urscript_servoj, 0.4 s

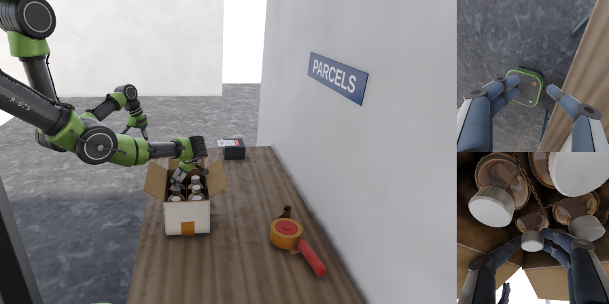R joints -35 38 38 53 -59 137, 491 235 121, -44 24 -87, -39 -92 -6, 26, tips 0 -24 145, 12 21 146, -12 18 146. L joints 55 -4 113 17 -94 134, 283 503 162, -30 -3 -95, 95 9 -30, 44, tips 0 31 146, 12 -30 146, -12 -30 147. Torso joints 739. Base. Camera 537 -817 744, 13 89 -43, 99 -13 3
servoj([-0.6106, 0.6636, 0.6697, 0.9241, -1.0300, 2.3870]) # right
rq_move(201) # right
set_thumb([0.000, -0.024, 0.145]) # right
set_index([0.012, 0.021, 0.146]) # right
set_middle([-0.012, 0.018, 0.146]) # right
servoj([0.9526, -0.0748, 1.9721, 0.2981, -1.6328, 2.3401]) # left
rq_move(166) # left
set_thumb([0.000, 0.031, 0.146]) # left
set_index([0.012, -0.030, 0.146]) # left
set_middle([-0.012, -0.030, 0.147]) # left
set_torso([0.739])
set_base([0.000, 0.000, 0.0000])

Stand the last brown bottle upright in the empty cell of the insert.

servoj([-0.6105, 0.6643, 0.6664, 0.9237, -1.0291, 2.3860]) # right
rq_move(191) # right
set_thumb([0.000, -0.026, 0.145]) # right
set_index([0.012, 0.024, 0.146]) # right
set_middle([-0.012, 0.020, 0.146]) # right
rq_move(52) # left
set_thumb([0.000, 0.059, 0.146]) # left
set_index([0.012, -0.058, 0.146]) # left
set_middle([-0.012, -0.058, 0.147]) # left
set_base([0.000, 0.000, 0.0001])
